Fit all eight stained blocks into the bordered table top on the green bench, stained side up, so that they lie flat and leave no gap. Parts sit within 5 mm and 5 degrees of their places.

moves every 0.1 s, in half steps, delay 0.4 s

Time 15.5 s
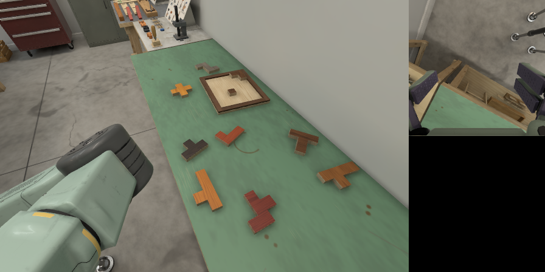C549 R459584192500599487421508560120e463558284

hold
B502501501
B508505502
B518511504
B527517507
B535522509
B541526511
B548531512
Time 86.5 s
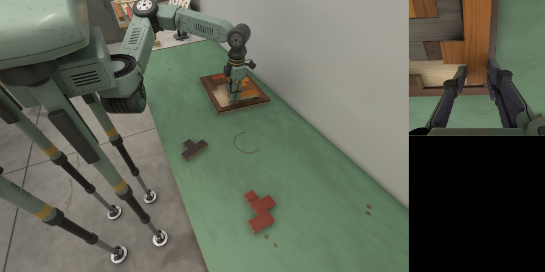C549 R530632425500600499527499404035e446561456

R500502500500498500500
R498506500
R498508500
R498510500
R500512500
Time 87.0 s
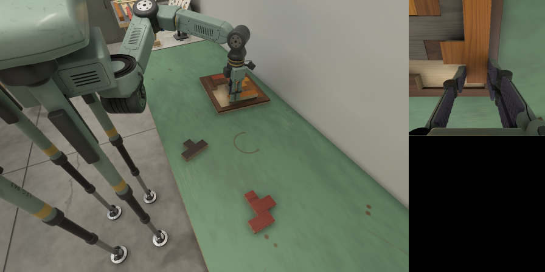C549 R530633425500600500528500404035e445562456

R500514500
R500516500
R500516500
R500514500
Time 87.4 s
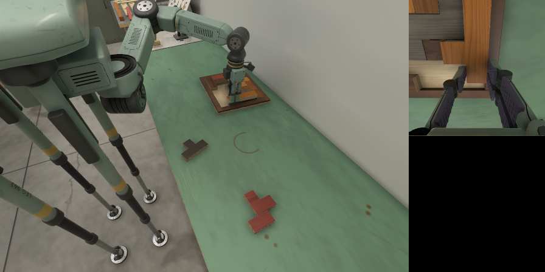C549 R530635425500600500529500404035e445562456

R500510500
hold
hold
hold
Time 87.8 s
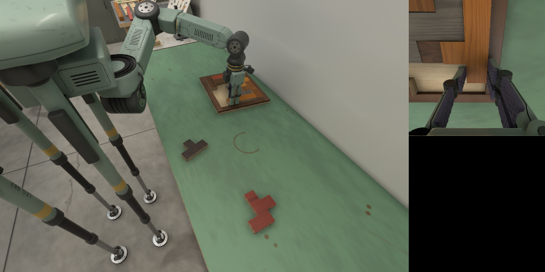C549 R530638425500600500529500404035e446564457

R500500500500500500510
R500500500500500500507
hold
hold
R500490500
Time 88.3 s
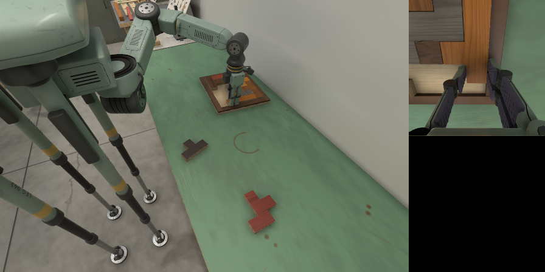C549 R530639425500600500529500404035e446564457

R500470498
R498446484500498498510e496496498
R493428462502494496500e496500500
R488428428504490490500e498494498
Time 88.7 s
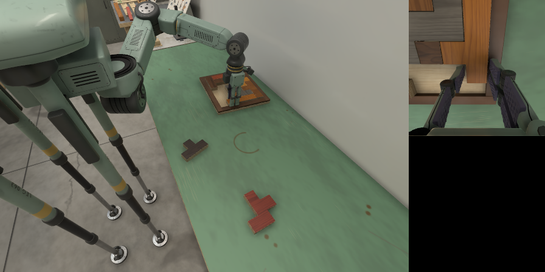C549 R530639425500600500529500404042e446564457

R486442396508486480500e506494498
R481466372506484480500e524490493
R479484360498482490500e558506493
R477496358492482500500e584506484
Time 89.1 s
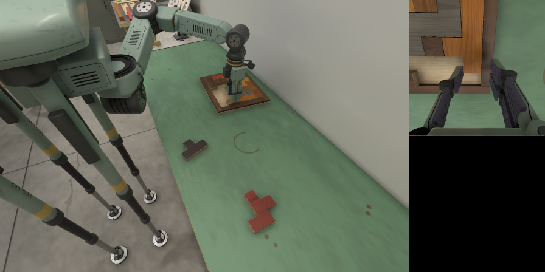C549 R529629422502600500531500405048e445563457

R477500360490482506500e597496472
R475502357490482508500e613502461
R477500360492482508500e615498449
R477502358494482508500e625506437
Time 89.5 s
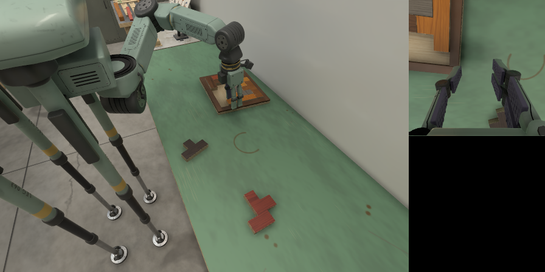C549 R525621397513599504541499409052e450562455

R477502362496482510500e622504423
R477506366496482510500e614500411
R479510380498484510500e604512410
R484518408500488508500e580520426
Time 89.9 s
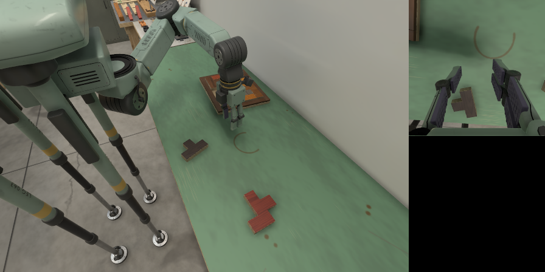C549 R521621368508600500553496415052e472561448

R491524438500492504500e553518447
R495522466e525508473
R498512486498498500500e508504492
hold
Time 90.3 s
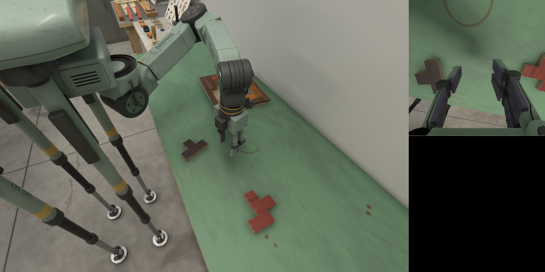C549 R516622342502600500563499422052e496562430

hold
hold
hold
hold
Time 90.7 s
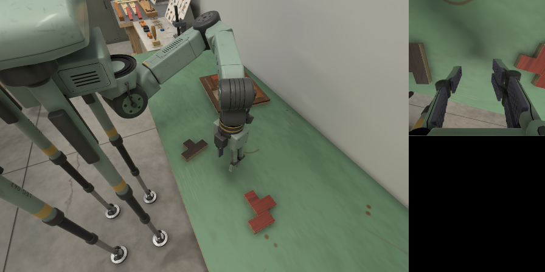C549 R514626333500600500566500425052e504564422

B496504500
B490512500
B483522500
R498496502 B478530500
B473535500
